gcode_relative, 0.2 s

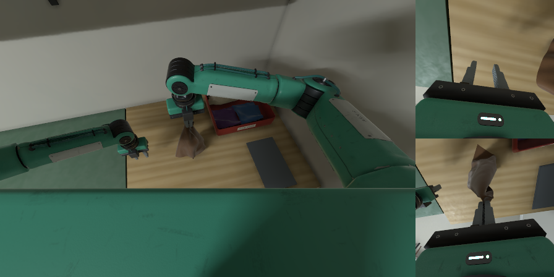R 470 71 322, 1 0 -100, 24 -97 0, 3. L 435 313 109, 0 0 -100, 24 -97 0, 37. Base. Head 0 60. Camera 122 2 816, 50 0 -87, 0 -100 0

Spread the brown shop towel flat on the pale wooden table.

T1 G91 G1 X0.0 Y0.0 Z0.0 A0.0 B0.0 C0.0 S3.7
